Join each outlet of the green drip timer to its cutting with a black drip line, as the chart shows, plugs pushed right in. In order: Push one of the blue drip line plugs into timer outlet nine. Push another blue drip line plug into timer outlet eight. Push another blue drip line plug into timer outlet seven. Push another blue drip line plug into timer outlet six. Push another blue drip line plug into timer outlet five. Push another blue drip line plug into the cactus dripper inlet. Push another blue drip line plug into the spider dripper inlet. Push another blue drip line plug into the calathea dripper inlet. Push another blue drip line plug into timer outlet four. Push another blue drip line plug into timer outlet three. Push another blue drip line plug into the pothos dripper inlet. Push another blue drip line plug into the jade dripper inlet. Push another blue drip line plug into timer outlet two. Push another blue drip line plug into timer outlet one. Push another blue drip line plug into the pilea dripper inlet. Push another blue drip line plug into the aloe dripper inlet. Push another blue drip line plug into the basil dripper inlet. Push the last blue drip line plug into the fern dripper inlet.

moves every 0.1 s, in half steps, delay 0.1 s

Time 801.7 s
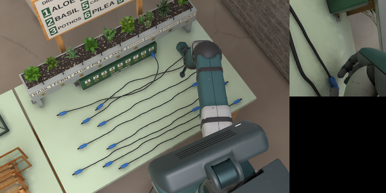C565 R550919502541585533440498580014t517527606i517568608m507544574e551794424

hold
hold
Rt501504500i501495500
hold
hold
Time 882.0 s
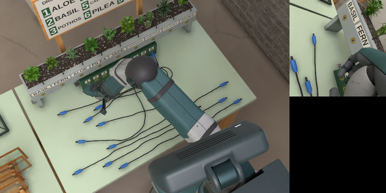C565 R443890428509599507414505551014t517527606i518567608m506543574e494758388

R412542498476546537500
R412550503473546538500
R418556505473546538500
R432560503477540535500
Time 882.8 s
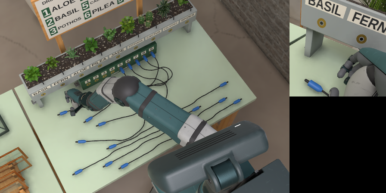C565 R413909427461591483455498589014t517527606i518567608m506543574e485787387

hold
hold
hold
hold
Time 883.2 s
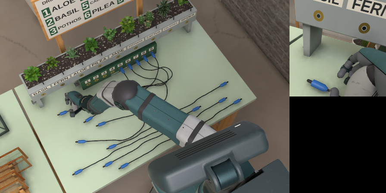C565 R412913427456588482460498592014t517527606i518567608m506543574e484792387

hold
R479514488498500504500
R460530477497498507500
R466538479
R483534490500500504500
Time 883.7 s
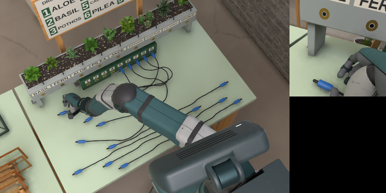C565 R406917424454586481459499591014t517527606i518567608m506543574e483799385

R496520498
hold
R500504500
Rt499500501
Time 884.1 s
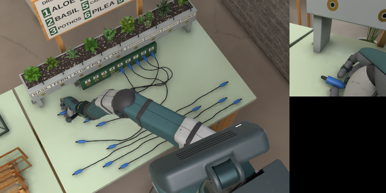C565 R405920424452586481459498591013t518527606i518567608m506543574e483802384

Rt500504501i500495500
hold
Rt500504501i500495500
Ri500495500
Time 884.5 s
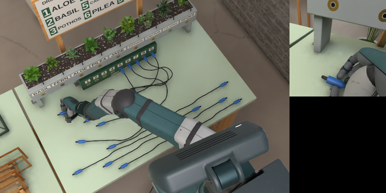C565 R405920423452586481459498591009t518530606i518563608m506543574e483802384

Rt499502500i500495500
Rt499502500i501495500
Rt499503500i501495500
R504504502t499501501i500499500
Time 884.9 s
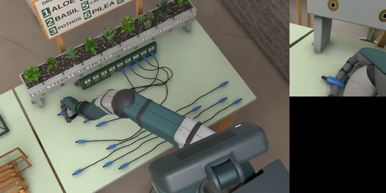C565 R405920423452586481459498591004t519532606i519558608m506543574e483802384

Rt500506497i501494496m500500499
Rt500512493i502488492m500500497
R502500501t501517490i504484489
R506478496498502499500t501517491i504483490m500500497
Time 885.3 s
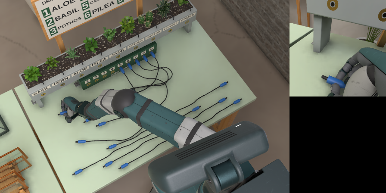C565 R405921424452586481459498591001t519534605i519557607m506543572e483802384

R515450492494504499500t501515492i503485491m500500497
R528416493486512498500t501512494i503487493m500500497
R540394495477520498500t500511495i502489494m500500497
R554388503470530497500t501512494i503487493m500500497
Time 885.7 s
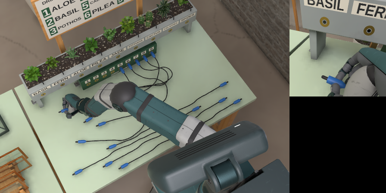C565 R409908422451585478465505594001t519534606i518557608m506543569e483790385

R568396510467538495500t501514492i503486491m500500497
R589416518465542495500t501516491i503484490m500500497
R607438522468544494500t502517490i504483489m500500497
R618462527471544495500m500501498
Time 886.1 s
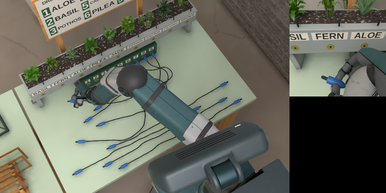C565 R428887425445579473496530595001t518534606i519557608m506543565e493760387

R623478529475544497500m500501498
R628492534479544497500
R628498538481544498500
R624502546483544499500
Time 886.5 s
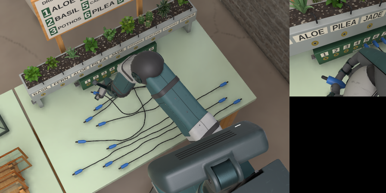C565 R450884431439576479522543588001t519534606i519557608m506544563e501753391

R620504555486542498500
R616506564487540498500
R613506569489540499500
R610508576491538500500
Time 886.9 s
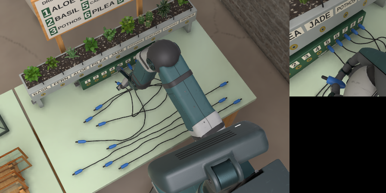C565 R477885444434575492549551570001t519534606i519557608m506544563e515749400

R607508583494534499500
R602508588496532500500
R599508591497530501500
R596510592497530501500
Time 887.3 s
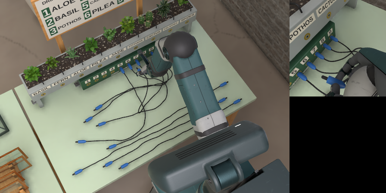C565 R497887462433574505564554555001t519534606i519557608m506544563e527752408

R592510595497528501500
R584512597497524501500
R568514599497520501500
R530512587
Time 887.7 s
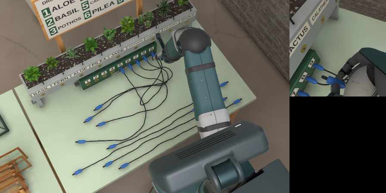C565 R514889482435574516573555541001t519534606i519557608m506544563e537759415

R493510567500502500500
R480506543
R486500524502498501500
hold
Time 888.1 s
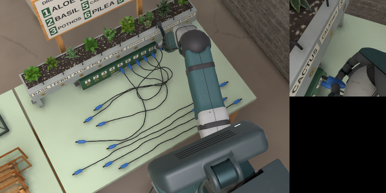C565 R512891492435574516573556540001t519534606i519557608m506544563e537765418

R503498504t501513493i503486492m500501499
R500500500t500509495i502490494
Rt500507497i502492496
R500500500500500500500
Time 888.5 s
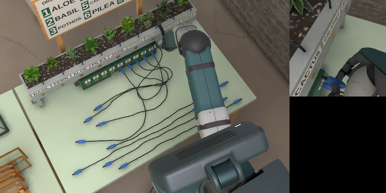C565 R511890493435574516573555541002t518534606i519557608m506545562e537766418

hold
R500500500
R495500506499504502500
R492500512499506502500
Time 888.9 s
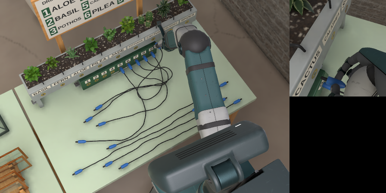C565 R511890493435574517573556540002t518534606i520557608m506545562e537766418

R491500514499504502500
R492500512
R491500514
R492498512
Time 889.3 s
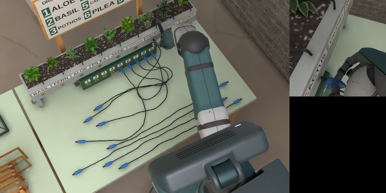C565 R509890496434573517573557538002t518534606i520557608m506545562e536769418

R495498506
R496498505500500500500t502509495i501490494m500500501
Rt502511494i501488493
Rt502513493i502487492
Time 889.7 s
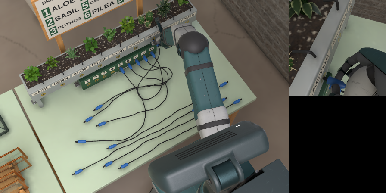C565 R509891497434573517573557538002t518534606i520557608m506545562e536769418

Rt502515491i502484490
R494498508t503517490i504483489
R491498514
R490500517
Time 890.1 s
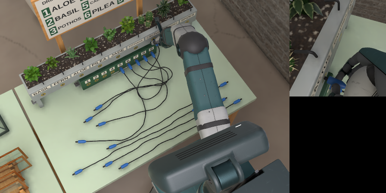C565 R508890497434573517573557538002t518534606i518557608m506545563e536770419

R491500518
R488496516
R484494515
R489498515
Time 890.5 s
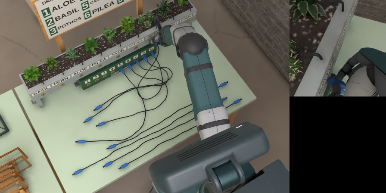C565 R507891499434573517573557537002t517535605i518557608m506545563e535771419

R495500515
R496498509
R496498503t503516491i504483489
R497498501
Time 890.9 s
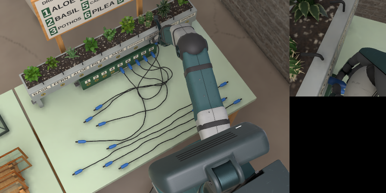C565 R508891499434573517573557538002t517535605i518557608m506545563e535771419

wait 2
Rt502512494i503487493
R499498502500500500500t501504498i501496498
R500498500t500499500i500501500
R502498496t500496500i500503500
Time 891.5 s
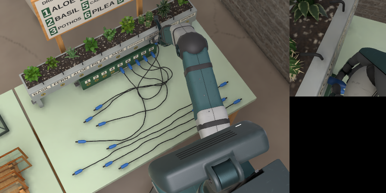C565 R508890499434573517573557538002t517534606i518558608m506545563e536771419

R512486484503496499500t500494500i499506499
R522472462508490497500t500492501i499509499m500499505
R511466426514478493500t500495501i499509499m500499506
R492470395518466491500t500498500i500504500m500500506
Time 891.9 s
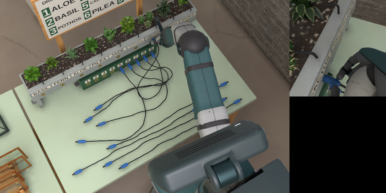C565 R510887493434573517572554544013t517527606i517566607m506545565e537761416

R468482381519460489500m500500506
R451492379518458491500i500498500m500499505
R437504384518456491500m500499504
R426510390520452490500
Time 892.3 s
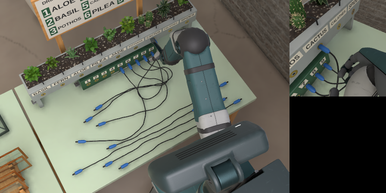C565 R504883469436577509559541570014t517527606i517567607m506544572e531751409

R415518398520450490500m500500501
R405526406520448490500
R394536419521448492500
R388544432521450492500
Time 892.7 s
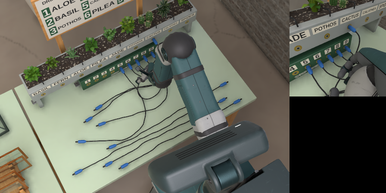C565 R487888448441581498531525592014t517527606i517567607m506543574e518755405

R385552444523450493500
R388560452522454495500
R398566458521460497500
R412570465520464496500
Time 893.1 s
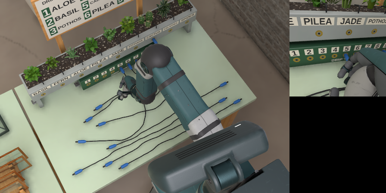C565 R467898438447585492502510599014t517527606i517567607m506543574e506765403

R436570476517474497500
R459564485512482499500
R479540492
R494514499502498501500
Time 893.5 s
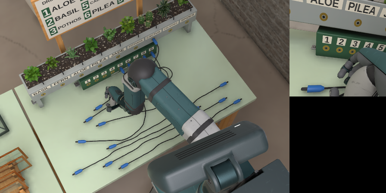C565 R453913433452587492480498598014t517527606i517567607m506544574e496783400

hold
R500500500
R496502498498500499500t500504500i500496500
R474508494495498497500t500504499i500496499
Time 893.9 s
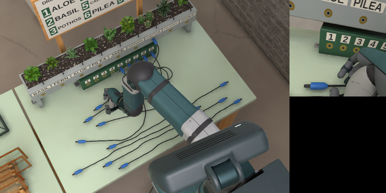C565 R452914433451587492480498598014t517527606i517567607m506544574e496783400

R456514490491496496500t500504500i500497500
R462522491491496496500t501504498i501495498m500500499
R482526496t500501501i500499501m500500501
R495518497t501503499i501496499m500500499
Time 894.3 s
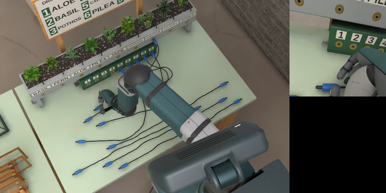C565 R446917431454588487478503598007t518531605i518563607m506543574e493785398

Rt500498501i500501501m500500501
R499500502i500501501
R498502504
R500508504
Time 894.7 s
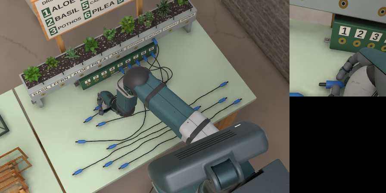C565 R445919431454588486478504597006t518531606i518562607m506543574e493787397

R501512503
hold
R500504500
Ri499501500
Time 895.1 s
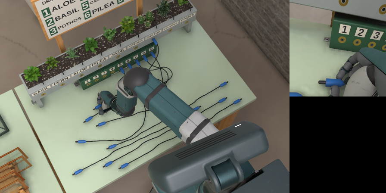C565 R445920432454588486478504598007t518530606i518562608m506543574e493789398

Rt499501501
Rt500503501i500498501
Rt500505500i500496501
hold
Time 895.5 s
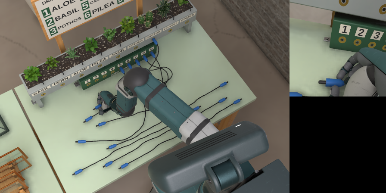C565 R445920432454588486478504597007t518531607i518562607m506543574e493789398

R501504498t500502499i499500500
Rt500505497i501495497m500500499
Rt501512494i502489494m500500497
R501502498t502518490i504483490
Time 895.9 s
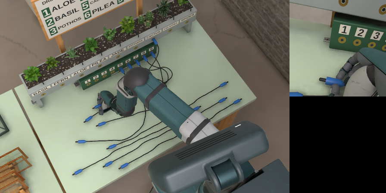C565 R445920432454588486478504598002t518534606i518559607m506543574e493789398

R502480501498502499500m500500497
R505452503496504500500i503486492m500500497
R516416512489512499500t500512493i502489494m500500497
R529392523483520499500t500508496i501493497m500500497
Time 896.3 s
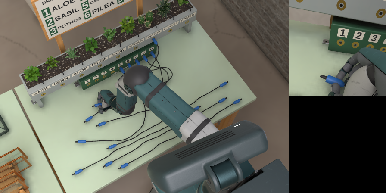C565 R445916432454587486480505598000t519535606i518558607m507543570e494784398

R545386532478528499500t500508495i502492496m500500497
R561394540474536499500t500511494i502490495m500500497
R583416544474540499500t501513493i503488494m500500497
R602438546476544500500t501515492i502487493m500500497
